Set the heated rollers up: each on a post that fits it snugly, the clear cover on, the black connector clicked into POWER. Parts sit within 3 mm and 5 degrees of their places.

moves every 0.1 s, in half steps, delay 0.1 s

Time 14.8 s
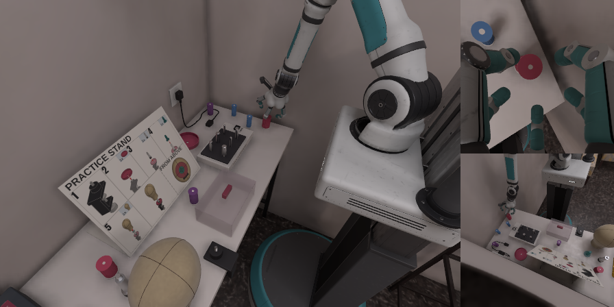C544 R552660489496587548597515482074t500455647i543486647m526536647r474536647l457486647e571509427

hold
hold
hold
R502496499
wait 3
R498518501t500504500i497501500m498497500r502497500l503501500
R496538505t500505500i495502500m497496500r503496500l505502500
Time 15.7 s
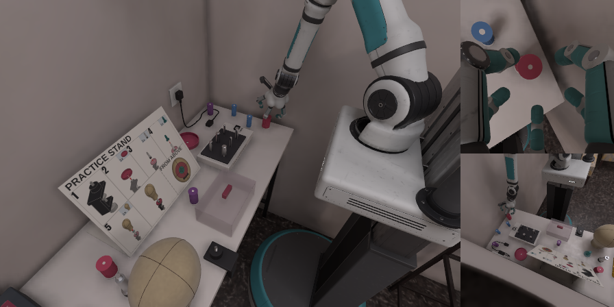C544 R552659489496587548597515482074t500455647i543486647m526536647r474536647l457486647e571509426

R496548508t500505500m497496500r503496500
R496546511t500505500i495502500m497496500r503496500l505502500
R497546510500498500500t500505500i495502500m497496500r503496500l505502500
R499544508t500505500i495502500m497496500r503496500l505502500
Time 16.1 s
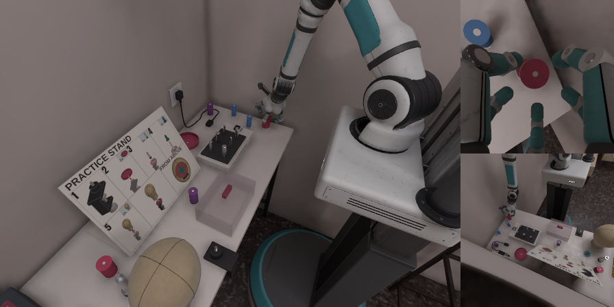C544 R551669491496587548597515482063t500461647i538488647m523532647r477532647l462488647e568517432

R500538507t500505500i495501500m497496500r503496500l505502500
R501528504t500505500i495501500m497496500r503496500l505501500
R500514503t500505500i495501500m497496500r503496500l505501500
Rt500505500i495502500m497496500r503496500l505501500
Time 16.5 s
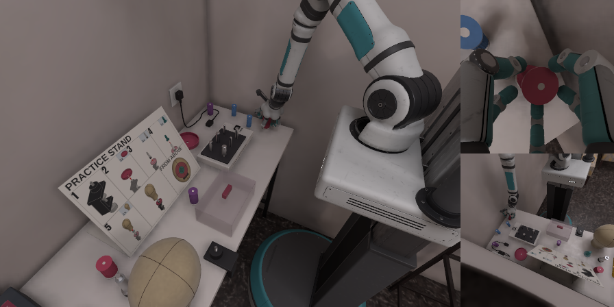C544 R551678493495588548597515482051t500467647i532489647m520527647r480527647l468490647e566525437

R502498499t500505500i495502500m497496500r503496500l505502500
Rt500505500i499500500m497496500r503496500l501500500
Rt500505500m497496500r500499500
Rt500501499i496501498m499498499r502497498l503501498
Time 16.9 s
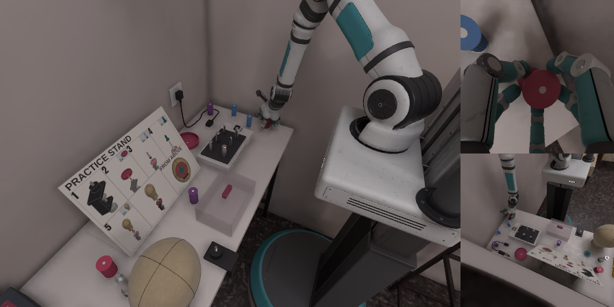C544 R551678493495587548597515483041t500473647i529491648m517523647r483524647l472491647e566525438

Rt500505497i489504496m496494496r505492496l510503496
Rt500509495i484505493m492489493r509488493l515505494
Rt500511495i483506493m491487493r510486493l517506493
hold
